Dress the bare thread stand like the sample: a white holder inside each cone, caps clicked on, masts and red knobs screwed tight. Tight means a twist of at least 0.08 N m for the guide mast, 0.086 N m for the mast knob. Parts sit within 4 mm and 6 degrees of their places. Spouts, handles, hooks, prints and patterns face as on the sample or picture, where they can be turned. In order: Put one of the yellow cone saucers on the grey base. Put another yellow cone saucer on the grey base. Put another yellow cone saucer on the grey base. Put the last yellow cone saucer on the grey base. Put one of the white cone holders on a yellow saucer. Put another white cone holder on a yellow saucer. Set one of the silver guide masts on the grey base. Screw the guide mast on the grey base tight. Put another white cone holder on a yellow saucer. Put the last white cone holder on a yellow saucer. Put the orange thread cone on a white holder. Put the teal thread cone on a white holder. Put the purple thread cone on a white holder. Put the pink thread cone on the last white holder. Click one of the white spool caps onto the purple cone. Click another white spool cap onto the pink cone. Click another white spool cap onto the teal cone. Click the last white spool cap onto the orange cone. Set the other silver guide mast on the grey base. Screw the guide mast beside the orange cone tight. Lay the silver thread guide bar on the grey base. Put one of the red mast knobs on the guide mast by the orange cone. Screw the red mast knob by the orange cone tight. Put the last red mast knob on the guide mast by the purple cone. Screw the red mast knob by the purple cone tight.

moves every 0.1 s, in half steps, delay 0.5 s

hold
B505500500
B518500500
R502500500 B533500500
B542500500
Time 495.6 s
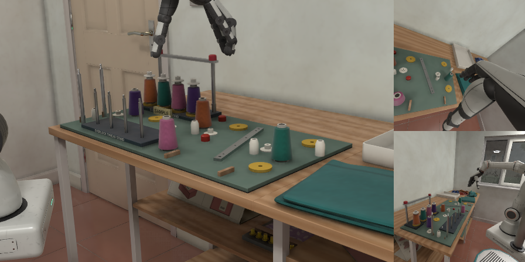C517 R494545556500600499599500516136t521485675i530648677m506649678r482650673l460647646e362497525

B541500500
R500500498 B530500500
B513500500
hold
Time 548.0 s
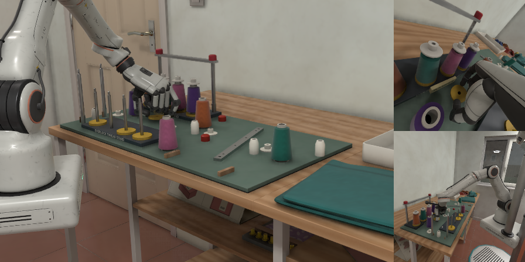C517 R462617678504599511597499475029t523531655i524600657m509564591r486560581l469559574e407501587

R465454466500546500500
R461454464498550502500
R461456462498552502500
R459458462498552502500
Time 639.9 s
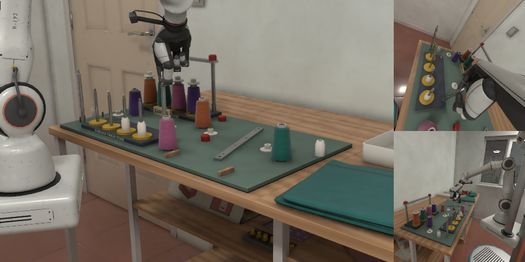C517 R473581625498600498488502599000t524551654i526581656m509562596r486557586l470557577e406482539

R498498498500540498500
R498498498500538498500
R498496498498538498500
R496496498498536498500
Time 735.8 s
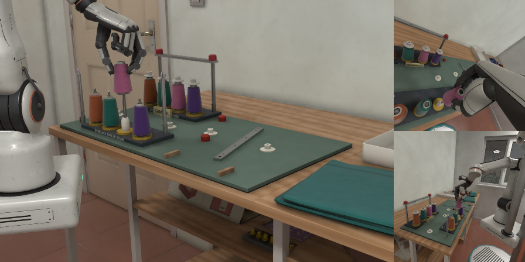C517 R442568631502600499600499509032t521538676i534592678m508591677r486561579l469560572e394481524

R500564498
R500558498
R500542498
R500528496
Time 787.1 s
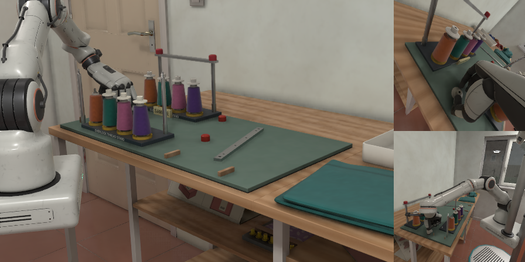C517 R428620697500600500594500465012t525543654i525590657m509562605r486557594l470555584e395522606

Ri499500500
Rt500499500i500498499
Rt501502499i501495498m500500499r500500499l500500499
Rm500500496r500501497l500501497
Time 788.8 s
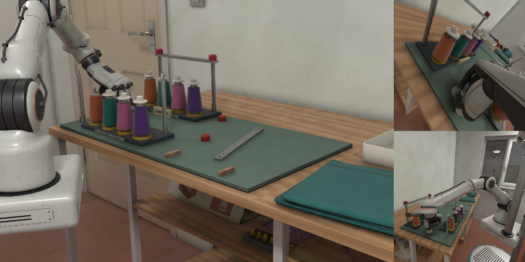C517 R428620697500600500594500465002t524549654i526583655m509562596r486559585l470558577e394522606

hold
R500494498t502510496i502491496m500501498r499501498
R500482498
R500462496502498500500
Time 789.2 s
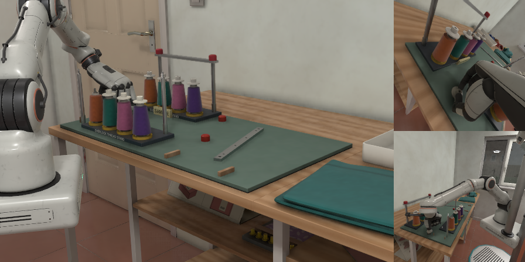C517 R428619697500600500594499465002t524549654i526582655m509563593r486560583l469558575e394522606

R499440492502494500500
R498422482500486500500
R495410471498474500500m500500499r500500499l501501499
R492406461500466500500
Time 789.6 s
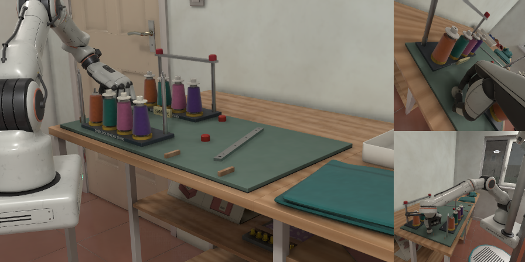C517 R428619697500600499594499465002t524550654i526582656m509564590r485561581l469559573e394522606

R490406459500462500500
R490408457498462500500
R488412455498464500500
R487426447500464500500
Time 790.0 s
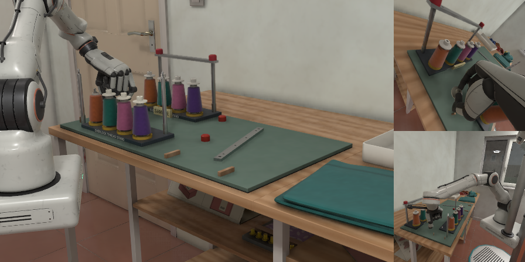C517 R427605695500600500596500473002t525550654i526582656m509564590r485561580l469559573e394514601

R484442434500464500500
R481462422500464500500
R478480413498464500500
R478500415500464500500
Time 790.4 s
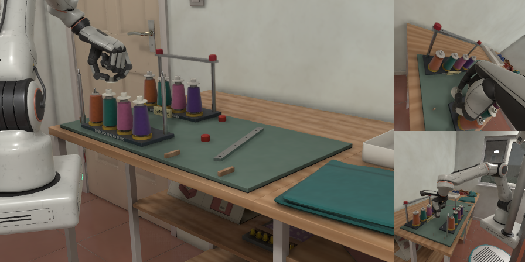C517 R425585686500600500600500501002t525550654i526582656m509564589r485561580l469560572e394497583

R483522430500464500500
R491538453498472500500
R496542480498484502500
R501534494
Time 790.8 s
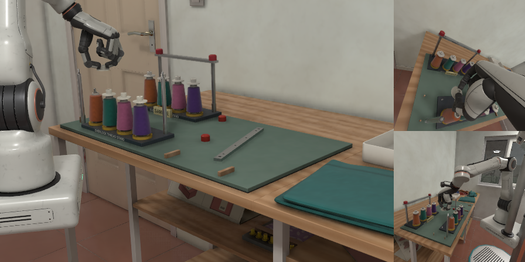C517 R421575672500600500596500529002t525550654i526582656m509564589r485561580l469560572e394486560

R502518498
hold
R500500498
hold
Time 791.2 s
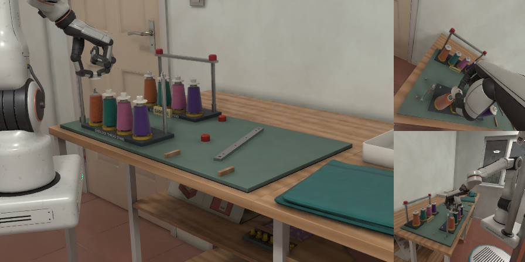C517 R418580659501600500586499550002t525550654i526582656m509564589r485561580l469560572e395481541

hold
hold
R498504498504500496500
R496512496507500495500
R496512496504500496500
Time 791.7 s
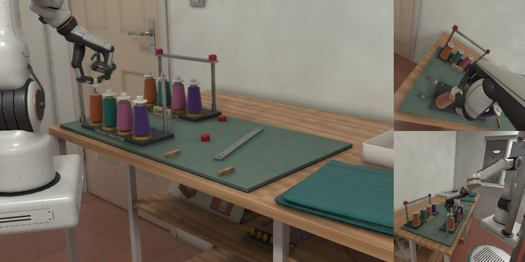C517 R418584659500600499586500551002t525550654i526582656m509564589r485561580l469560572e395481541

R498510496
R500510498
R500510498
R500508498
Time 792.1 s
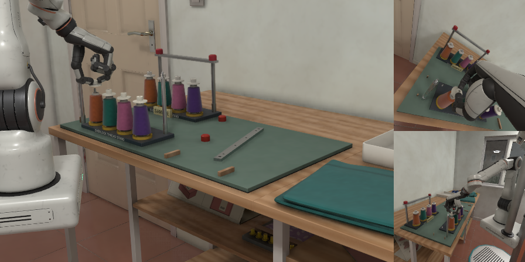C517 R417585659502600501586498551002t525550654i526582656m509564589r485561580l469560572e395481541

R500508498
R502506498
hold
hold
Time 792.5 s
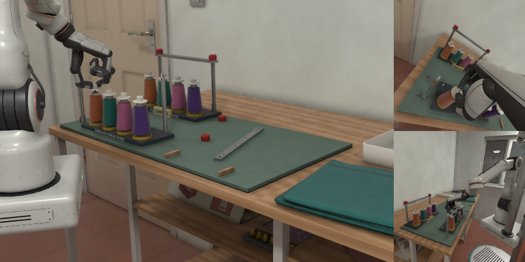C517 R417588659503600502586496551002t525550654i526582656m509564589r485561580l469560572e394481541

R500500498
Rt502511496i502489495
R500510498t502513494i502487493
R500520498
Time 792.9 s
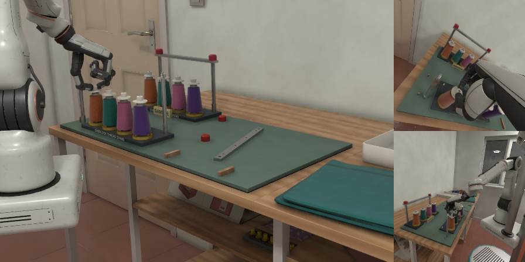C517 R417589659503600502586496551002t525550654i526582656m509564589r485561580l469560572e394482542

R500530498t502514495i502486494
R500536496i502487494
R500536496
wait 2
R501520494
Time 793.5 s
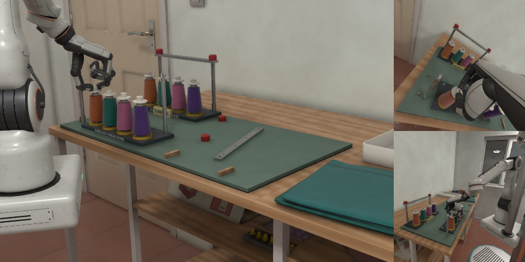C517 R417590659503600503586496551002t524550653i526582655m509564589r485561580l469560572e394481543

R501506494496500500500
R501498494
R501492494
R503492494
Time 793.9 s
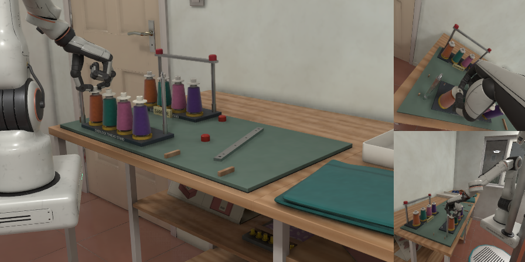C517 R417590659503600504586496551002t524550652i526582654m509564589r485561580l469560572e394481543

hold
R500494496
Rt501514493
Rt501510495i502489495
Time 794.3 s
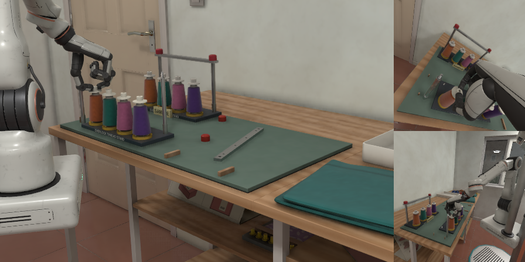C517 R417590659503600502586496551001t524551654i526583655m509564589r485561580l469560572e394482542

R500496498t501503498i501496498
R502498498t500499500i500500499l500500501
Rt500499500i500501500l500500501
R500496496t500499500i500502500l501500500
Rt500498500i500502500l501500500
R500496498t500494500i499505499m500499503r500499502l501499501
Rt500495500i499505500m500499508r500498506l500499502
Ri500503500m500499508r500499505l500498504
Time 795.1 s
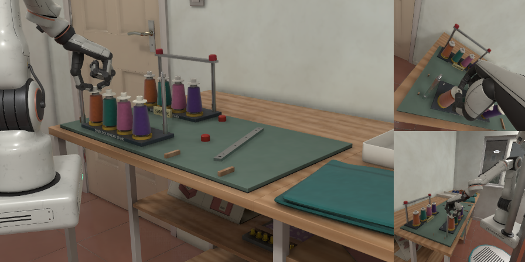C517 R417589659503600502586496551003t525550655i526583656m509564589r485561580l469560572e394482542

Rm500500509r500498509l501497508
Rm500499508l501499505
R500496498500498500500m500499506r500499506l500501504
R500478502500492500500m499499504r500500503l501500502
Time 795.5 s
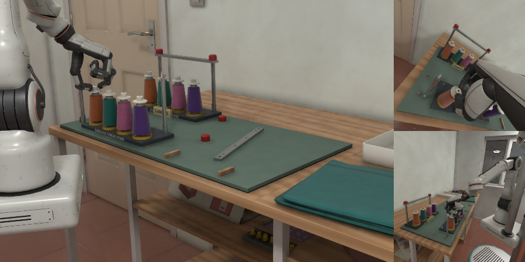C517 R417589658503600502586496551007t525547655i525587656m509564590r485560580l469559573e394481542

R499462506502482500500r500500502l501500502
R497466514502462502500m500500501l501499502
R494480522502444502500i499500500
R494488524504444502500
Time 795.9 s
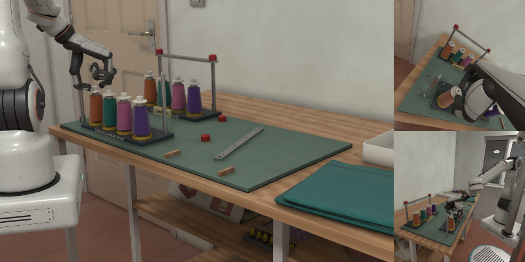C517 R417589658503600502586496551011t525543655i525590656m509562602r486558590l469556580e394481542

R496492520504450504500l501499501
R496492516504454504500
R496492516504460504500
R497494514504464502500
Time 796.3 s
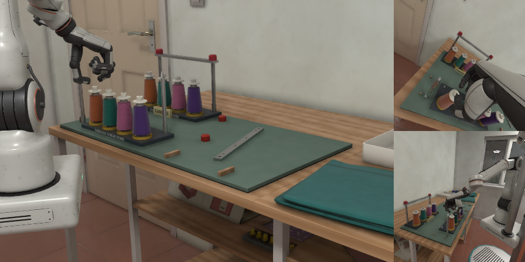C517 R416583660502600503577497564011t525543655i525590656m509561605r486557593l470557583e395481537

R499496514502466502500
R499494514502466504500
R497494514502466504500
R497496514502466504500
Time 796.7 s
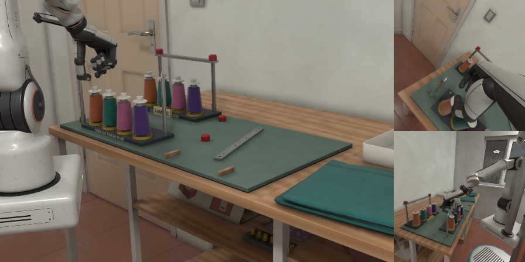C517 R415582665499600504546497589011t525544655i525590656m509561605r486557593l470555584e395481535

R497496514502464504500
R496496516502462504500
R494494520499458506500
R492492521499452506500
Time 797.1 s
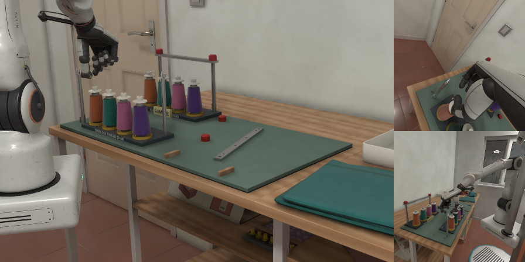C517 R414580669497600504521497598011t525544655i525590656m509561605r486557593l470555584e396481537

R492492525499444506500
R491492527499436506500
R491492529497432506500
R491494529495432506500
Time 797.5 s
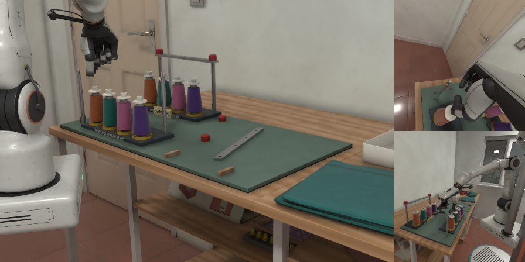C517 R413580672494600503494497600011t525544655i525590656m509561605r486557593l470555584e398482543

R489494531495432506500
R487494529495434506500
R490500523495444506500
R493516513496462504500
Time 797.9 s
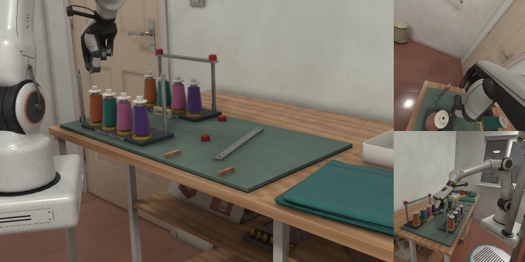C517 R411578678492600499454497589011t525544655i525590656m509561605r486557593l470555584e404485558

R495522506496480502500
R498516502
R498506500498498502500
hold
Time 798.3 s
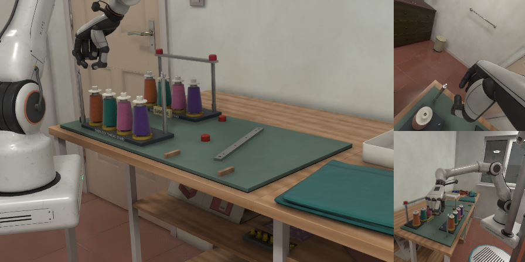C517 R409576684492599492417497555011t525544655i525590656m509561605r486557593l470555584e411496579

R500498498500500500500
R500498498
hold
hold
